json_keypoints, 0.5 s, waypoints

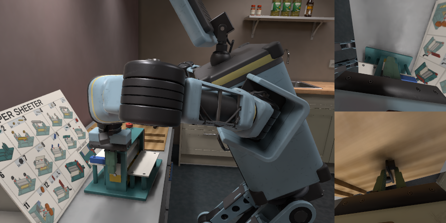R 424 -472 26, -40 8 -91, -19 -98 -1, 23. L 449 220 110, -1 0 -100, 99 -11 -1, 0. Base. Camera 256 834 471, 5 -96 -27, -100 -6 3
{"right": {"points": [472.2, -482.2, 135.4, 428.2, -451.0, 26.1, 420.0, -493.3, 25.8]}, "left": {"points": [450.5, 219.9, 229.8, 459.1, 218.6, 109.7, 439.2, 220.7, 109.9]}, "base": [0.0, 0.0, 0.000]}

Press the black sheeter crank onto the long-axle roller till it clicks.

{"right": {"points": [472.1, -482.1, 135.3, 426.0, -462.3, 25.9, 422.1, -482.0, 25.8]}, "left": {"points": [450.5, 219.9, 229.7, 459.1, 218.6, 109.6, 439.2, 220.7, 109.8]}, "base": [0.0, -0.1, 0.000]}
